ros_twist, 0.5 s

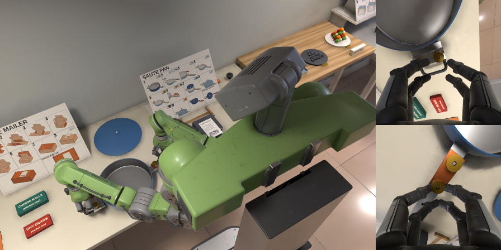R 493 111 885, 1 -1 -100, 77 64 0, 18, tips 18 -18 145, 18 17 146, -18 5 145, -18 -4 145. L 419 506 918, 0 0 -100, -97 25 0, 33, tips 18 24 146, 18 -25 146, -18 -24 147, -18 24 147. Base. Camera -262 354 2041, 57 -28 -77, -48 -88 -3

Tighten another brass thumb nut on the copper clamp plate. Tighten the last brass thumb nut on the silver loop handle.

right_twist: {linear: {x: -0.007, y: -0.004, z: 0.000}, angular: {x: 0.02, y: 0.01, z: -0.43}}
right_gripper: {position: 0.004}
right_thumb: {thumb_x: 0.000, thumb_y: 0.000, thumb_z: 0.000}
right_index: {index_x: 0.000, index_y: 0.000, index_z: 0.000}
right_middle: {middle_x: 0.000, middle_y: 0.000, middle_z: 0.000}
right_ring: {ring_x: 0.000, ring_y: 0.000, ring_z: 0.000}
left_twist: {linear: {x: 0.000, y: 0.000, z: 0.000}, angular: {x: 0.00, y: 0.00, z: 0.00}}
left_gripper: {position: 0.032}
left_thumb: {thumb_x: 0.000, thumb_y: 0.000, thumb_z: 0.000}
left_index: {index_x: 0.000, index_y: 0.000, index_z: 0.000}
left_middle: {middle_x: 0.000, middle_y: 0.000, middle_z: 0.000}
left_ring: {ring_x: 0.000, ring_y: 0.000, ring_z: 0.000}
cmd_vel: {linear: {x: 0.000, y: 0.000}, angular: {z: 0.000}}
